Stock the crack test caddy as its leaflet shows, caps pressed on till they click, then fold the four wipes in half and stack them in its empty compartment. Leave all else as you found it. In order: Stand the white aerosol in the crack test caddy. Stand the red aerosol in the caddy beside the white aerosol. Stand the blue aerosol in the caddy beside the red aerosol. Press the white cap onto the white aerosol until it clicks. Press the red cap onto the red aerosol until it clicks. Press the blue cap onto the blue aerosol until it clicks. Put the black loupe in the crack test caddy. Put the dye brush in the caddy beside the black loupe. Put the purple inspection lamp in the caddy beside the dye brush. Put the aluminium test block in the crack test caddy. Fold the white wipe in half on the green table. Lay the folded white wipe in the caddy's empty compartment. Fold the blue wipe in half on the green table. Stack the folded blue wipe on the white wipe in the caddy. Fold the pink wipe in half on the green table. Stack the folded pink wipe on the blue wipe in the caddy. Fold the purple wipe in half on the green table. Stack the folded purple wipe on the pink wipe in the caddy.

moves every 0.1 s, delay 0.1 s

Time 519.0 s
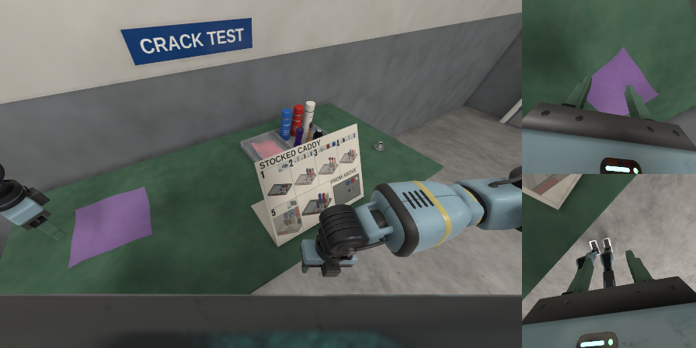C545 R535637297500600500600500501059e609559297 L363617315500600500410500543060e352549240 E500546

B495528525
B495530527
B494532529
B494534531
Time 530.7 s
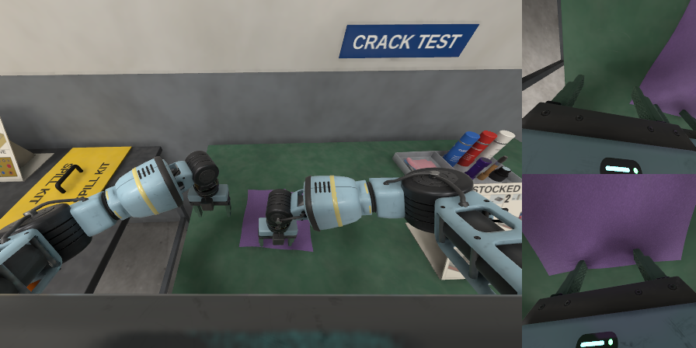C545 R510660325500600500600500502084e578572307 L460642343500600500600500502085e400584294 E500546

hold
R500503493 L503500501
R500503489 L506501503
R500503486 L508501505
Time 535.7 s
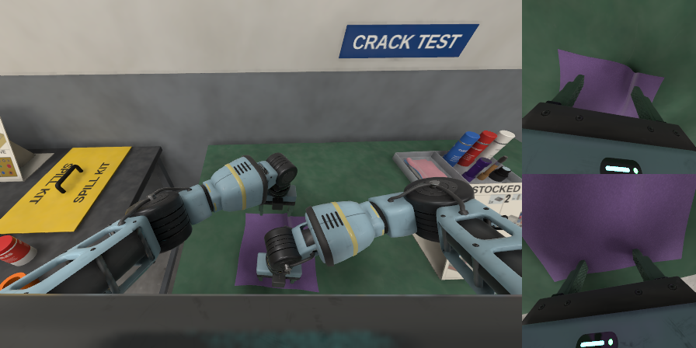C545 R510659297500600500600500494080e581576305 L511647347500600500600500497085e449584303 E500546

R500502500500500500497
R500502500
R500502500500500500497
hold
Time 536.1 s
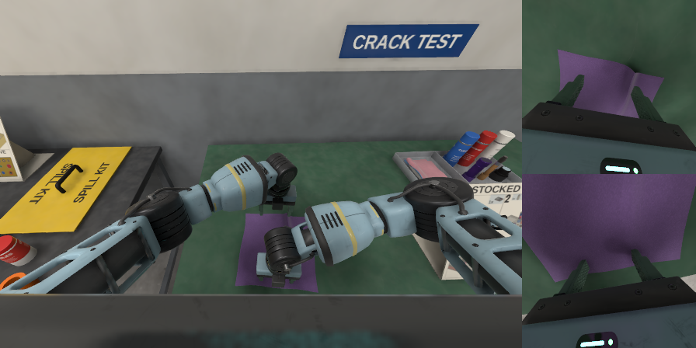C545 R510659297500600500600500494077e581576305 L511647347500600500600500497085e449584303 E500546

R500502500500500500497
hold
R500502500500500500497
hold
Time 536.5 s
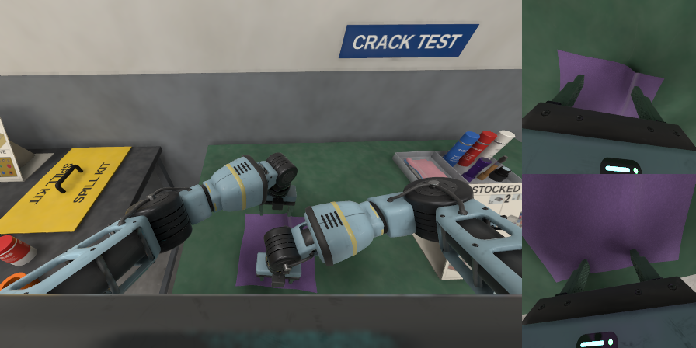C545 R510659297500600500600500494071e581576305 L511647347500600500600500497085e449584303 E500546

R500502500500500500497
hold
R501502500500500500497
hold
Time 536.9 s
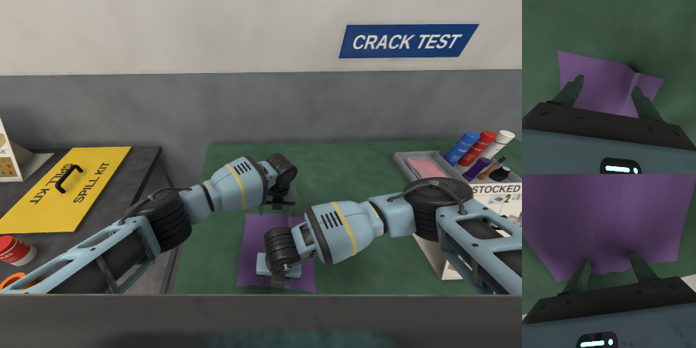C545 R510659298500600500600500494067e581576305 L511647347500600500600500497085e449584303 E500546

R500502500500500500497
hold
R500502500500500500497
hold
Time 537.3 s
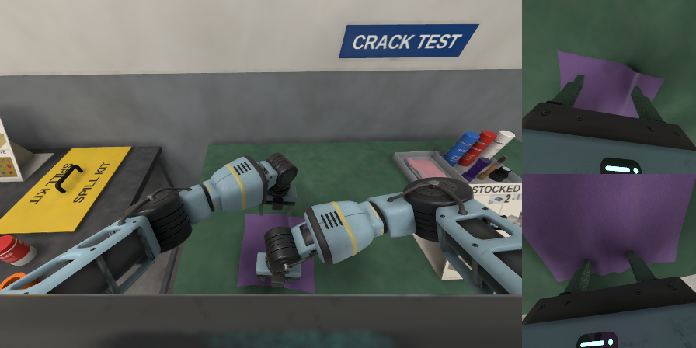C545 R510659298500600500600500494063e581576305 L511647347500600500600500497085e449584303 E500546

R501502500500500500497
hold
R500502500500499500497
hold
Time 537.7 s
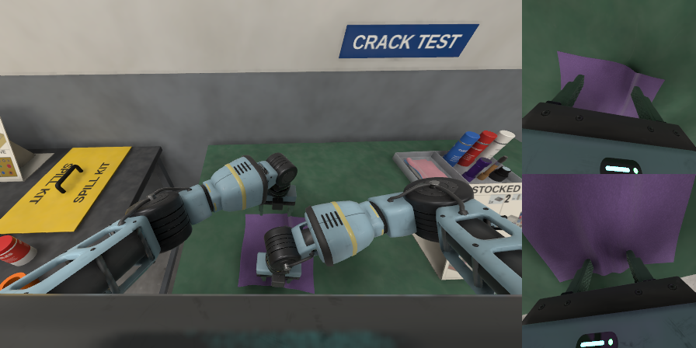C545 R510659298500600500600500494059e581576305 L511647347500600500600500497085e449584303 E500546

R500502500500500500497
hold
R501502499500500500497
hold
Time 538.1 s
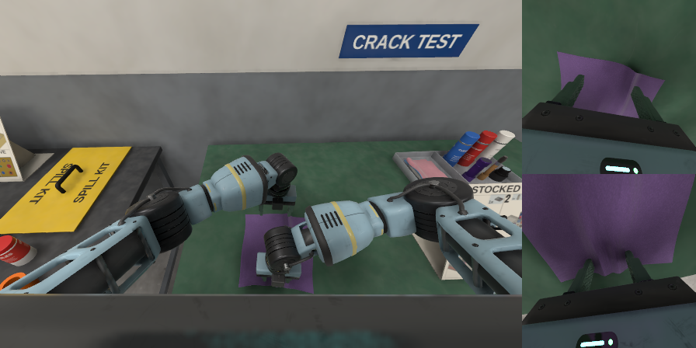C545 R510659298500600500600500494055e581576305 L511647347500600500600500497085e449584303 E500546

R500502500500500500497
hold
R500502500500500500497
hold
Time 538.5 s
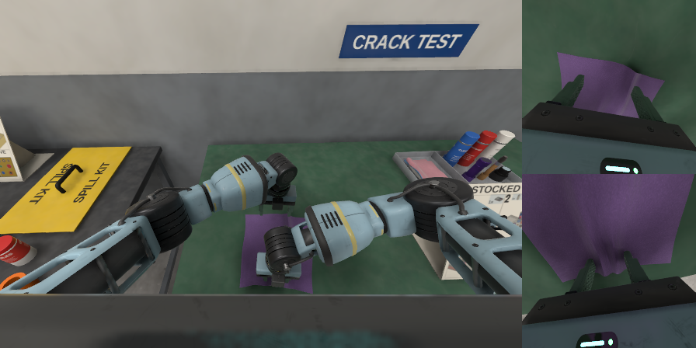C545 R510659298500600500600500494050e581576305 L511647347500600500600500497085e449584303 E500546

R501502500500500500497
hold
R500502499500500500497
hold
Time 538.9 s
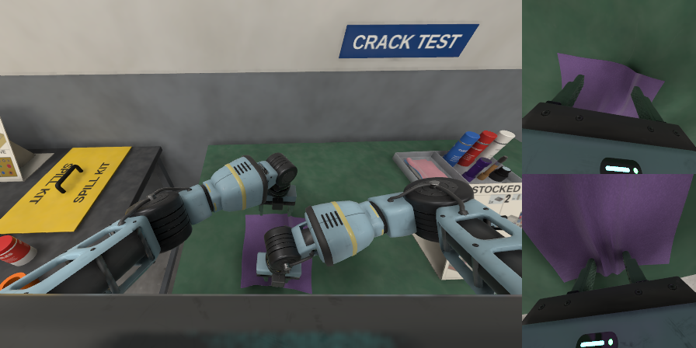C545 R510659298500600500600500494046e581576305 L511647347500600500600500497085e449584303 E500546

R500502500500500500497
hold
R501502500500500500497
hold
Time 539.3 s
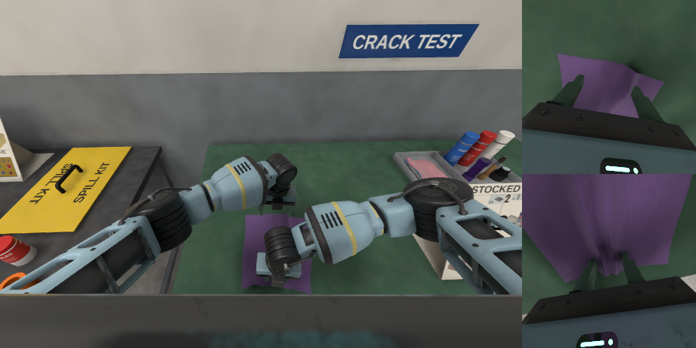C545 R510659298500600500600500494042e581576305 L511647347500600500600500497085e449584303 E500546

R500502500500500500497
hold
R500502499500499500497
hold
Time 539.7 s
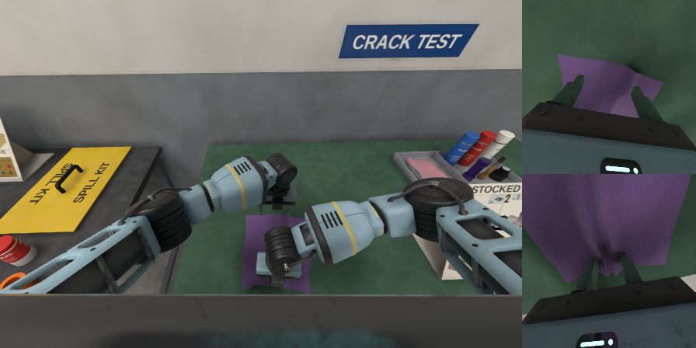C545 R510659298500600500600500494038e581576305 L511647347500600500600500497085e449584303 E500546

R501502500500500500497
hold
R500502500500500500497
hold
